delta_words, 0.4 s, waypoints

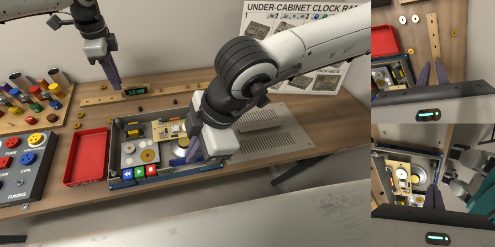R 14 379 162, -23 97 -5, 20 0 -98, 2. L -236 373 429, 0 100 -1, -20 0 98, 20. Base. Head -10 55. Camera 464, 0 82 57, 100 0 0

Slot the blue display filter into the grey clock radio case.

R down 8 near 1 tipaway 0 close 2 L right 43 down 7 away 24 tipaway 0 close 1 B500500500
